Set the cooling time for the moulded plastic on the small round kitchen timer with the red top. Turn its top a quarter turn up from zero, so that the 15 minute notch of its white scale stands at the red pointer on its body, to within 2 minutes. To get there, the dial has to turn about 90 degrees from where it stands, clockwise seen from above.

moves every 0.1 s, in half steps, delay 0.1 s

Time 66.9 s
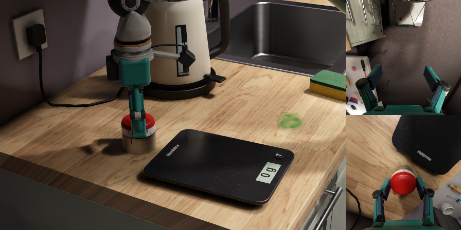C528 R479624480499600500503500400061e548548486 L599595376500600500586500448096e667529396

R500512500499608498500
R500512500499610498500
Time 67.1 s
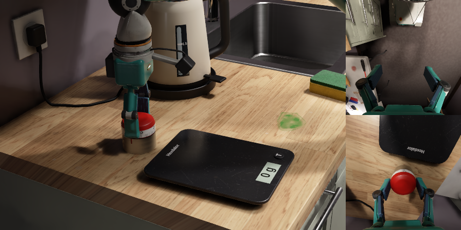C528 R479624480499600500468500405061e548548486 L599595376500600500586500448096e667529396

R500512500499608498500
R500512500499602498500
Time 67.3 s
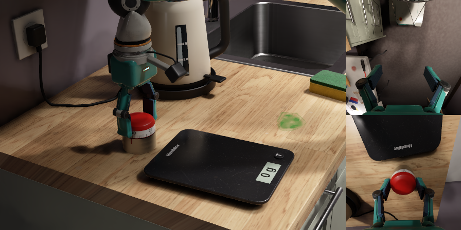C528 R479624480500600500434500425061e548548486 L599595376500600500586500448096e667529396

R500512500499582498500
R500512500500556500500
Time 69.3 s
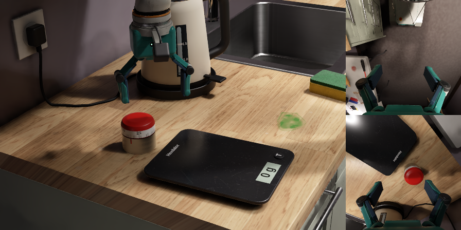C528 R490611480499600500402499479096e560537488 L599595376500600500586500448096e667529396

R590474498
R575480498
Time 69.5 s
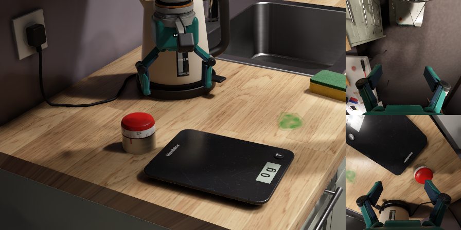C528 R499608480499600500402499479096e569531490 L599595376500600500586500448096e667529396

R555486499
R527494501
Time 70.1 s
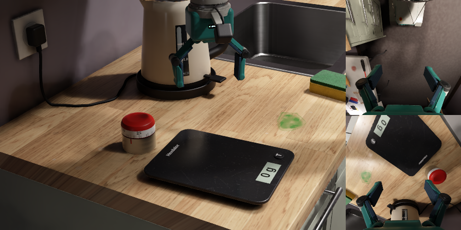C528 R511605479500600500402500479096e579526491 L599595376500600500586500448096e667529396

hold
hold
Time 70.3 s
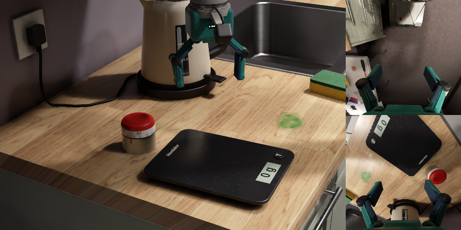C528 R511605480500600500402500479096e579526491 L599595376500600500586500448096e667529396

hold
hold
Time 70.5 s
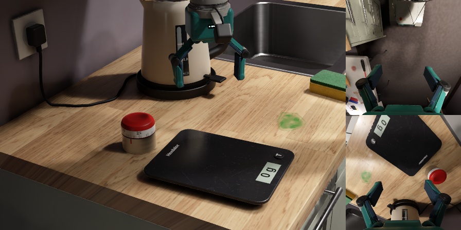C528 R511605480500600500402500479096e579526491 L599595376500600500586500448096e667529396

hold
hold
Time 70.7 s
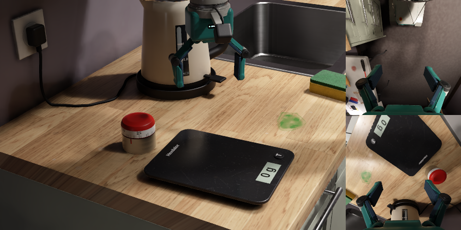C528 R511605480500600500402500479096e579526491 L599595376500600500586500448096e667529396

hold
hold
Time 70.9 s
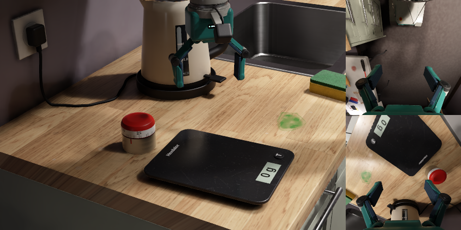C528 R511605480500600500402500479096e579526491 L599595376500600500586500448096e667529396

hold
hold
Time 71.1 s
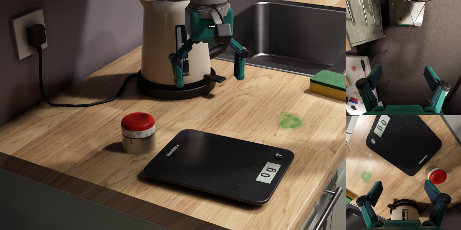C528 R511605480500600500402500479096e579526491 L599595376500600500586500448096e667529396

hold
hold
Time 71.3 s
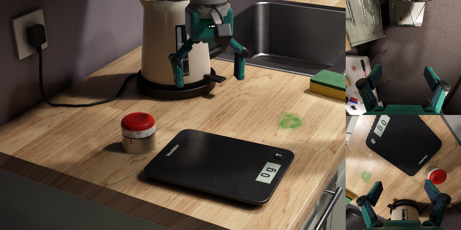C528 R511605480500600500402500479096e579526491 L599595376500600500586500448096e667529396

done
